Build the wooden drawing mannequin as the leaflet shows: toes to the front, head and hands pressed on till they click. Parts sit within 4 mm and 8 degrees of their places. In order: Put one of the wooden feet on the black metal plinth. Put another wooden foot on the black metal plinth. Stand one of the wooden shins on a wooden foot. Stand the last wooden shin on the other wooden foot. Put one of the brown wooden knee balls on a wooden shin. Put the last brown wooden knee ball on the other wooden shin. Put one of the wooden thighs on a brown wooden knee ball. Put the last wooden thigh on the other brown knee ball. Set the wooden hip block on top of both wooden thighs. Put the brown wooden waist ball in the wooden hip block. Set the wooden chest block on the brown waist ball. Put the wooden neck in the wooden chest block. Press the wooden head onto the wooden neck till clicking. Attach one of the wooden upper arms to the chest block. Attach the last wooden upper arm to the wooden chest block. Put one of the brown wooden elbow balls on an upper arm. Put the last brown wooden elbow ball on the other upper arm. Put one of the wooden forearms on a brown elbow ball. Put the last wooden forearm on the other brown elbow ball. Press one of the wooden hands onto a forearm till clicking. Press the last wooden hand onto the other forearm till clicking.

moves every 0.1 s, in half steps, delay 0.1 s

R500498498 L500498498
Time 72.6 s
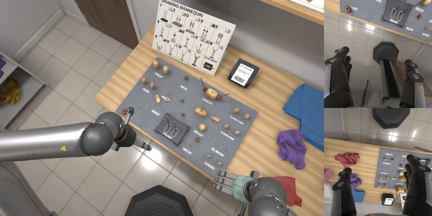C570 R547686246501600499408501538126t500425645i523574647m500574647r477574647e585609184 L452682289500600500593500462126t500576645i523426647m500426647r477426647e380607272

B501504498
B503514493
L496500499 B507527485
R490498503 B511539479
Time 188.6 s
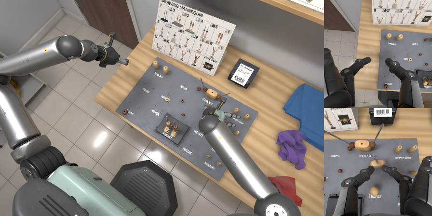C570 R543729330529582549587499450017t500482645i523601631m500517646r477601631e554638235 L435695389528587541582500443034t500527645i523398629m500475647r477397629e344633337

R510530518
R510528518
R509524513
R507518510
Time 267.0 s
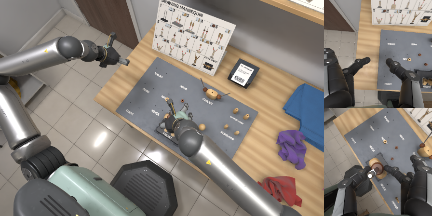C570 R491700315478587544590501543030t500474645i523580644m500522647r477580644e556636227 L436694388528587541582500443036t500528645i523400631m500474647r477398629e345632337

Rt500492500i500509495m500508500r500509495
Rt500489500i500513493m500511500r500513493
Rt500488500i500517489m500512500r500518489
Rt500488500i500513491m500512500r500514491
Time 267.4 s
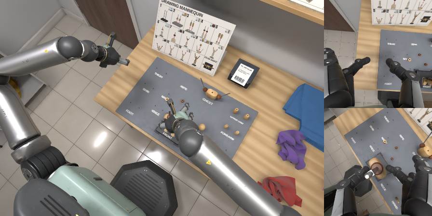C570 R491700315478587544590501543043t500468645i523587640m500529647r477586640e556636227 L436694388528587541582500443036t500528645i523400631m500474647r477398629e345632337

Rt500489500i500509493m500511500r500509493
Rt500494500r500505496
Ri500504497r500502498
Rr500504496
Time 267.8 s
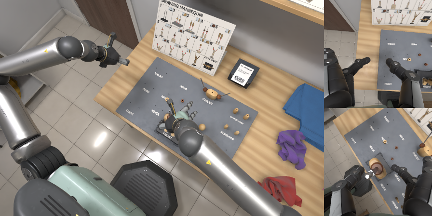C570 R491700315478587544590501543068t500456645i523601630m500542647r477600632e556636227 L436694388528587541582500443036t500528645i523400631m500474647r477398629e345632337

Rr500503497
Rr500504497
Rr500503498
Rr500503497
Rr500501499
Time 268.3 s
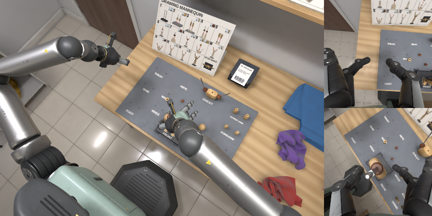C570 R491700315478587544590501543069t500456645i523602629m500543647r477602630e556636227 L436694388528587541582500443036t500528645i523400631m500474647r477398629e345632337

R501496494
R505490487r500502498
R512482479500502500500
R524472469500506500500
R541472464503510501500
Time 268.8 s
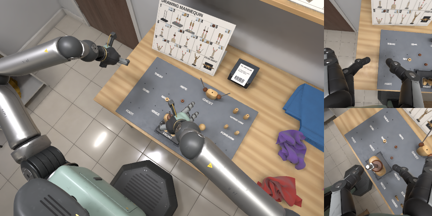C570 R493698312479587545591501542069t500456645i523602629m500543647r477601631e557635222 L436694388528587541582500443036t500528645i523400631m500474647r477398629e345632337

R566492476506522501500
R584514491507532503500
R592524500508536504500
R590526504508536502500e514526457
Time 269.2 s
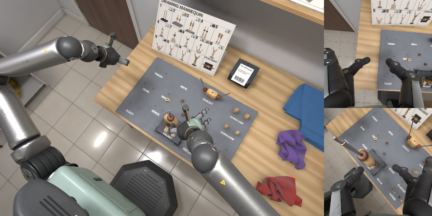C570 R505697308485585550596501528069t500456645i523602629m500543647r477601631e561638213 L436694388528587541582500443036t500528645i523400631m500474647r477398629e345632336

R585530507509538499500
R576534515509538499500
R564546529509538499500
R551560542509538499500
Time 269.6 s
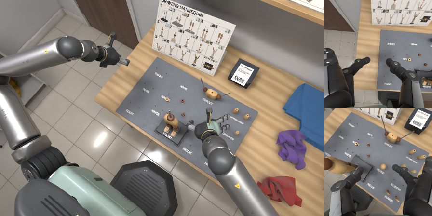C570 R526705312501581559600501497069t500456645i523602629m500543647r477601631e564645207 L436694388528587541582500443036t500528645i523400631m500474647r477398629e345632336

R534572557509536499500
R518578568508532497500
R508580572508530494500
R502582574509530496500e474530603
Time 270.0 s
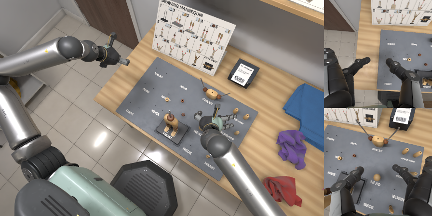C570 R534721325518578560596501471069t500456645i523602629m500543647r477601631e562652224 L436694388528587541582500443036t500528645i523400631m500474647r477398629e345632336

R502582574508530497500e467538603
R503576571507528495500e461546602
R502570562507526495500e459548589
R499556552507522495500e460542572
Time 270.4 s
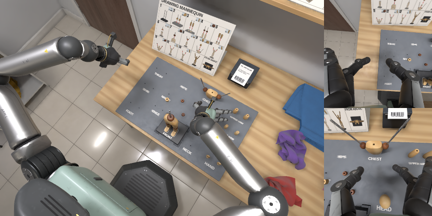C570 R535738341533574558587500451069t500456645i523602629m500543647r477601631e554661244 L436694388528587541582500443036t500528645i523400631m500474647r477398629e345632336

R498538536505514497500e468528549
R499520520503508501500
R499508506
hold
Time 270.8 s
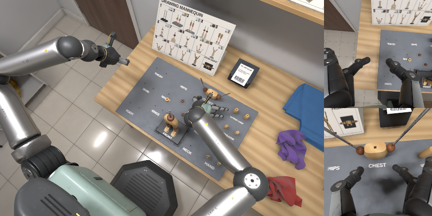C570 R536746348539572557582500443069t500456645i523602629m500543647r477601631e550665251 L436694388528587541582500443036t500528645i523400631m500474647r477398629e344632336

hold
hold
R505502507502498499500
R512506514501496497500
